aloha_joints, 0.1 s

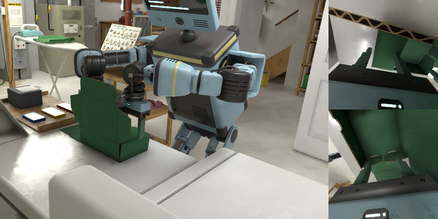R joints 114 24 -79 89 86 -98 -25, 543 -95 77, 1 1 -100, 100 -1 1, 71. L joints 124 26 -91 90 96 -90 65, 538 104 88, 0 -3 -100, 3 -100 3, 63. Torso joints 385. Base. Camera 1234 807 517, -73 -60 -33, -65 76 7
[2.162, 0.458, -1.590, 1.573, 1.672, -1.569, 1.141, 0.58, 1.993, 0.415, -1.383, 1.550, 1.493, -1.710, -0.440, 0.65, 0.385, 0.000, 0.000, 0.000]

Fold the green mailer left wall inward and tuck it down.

[2.101, 0.529, -1.546, 1.603, 1.679, -1.473, 1.099, 0.52, 1.973, 0.411, -1.398, 1.535, 1.484, -1.697, -0.452, 0.65, 0.384, 0.000, 0.000, 0.000]
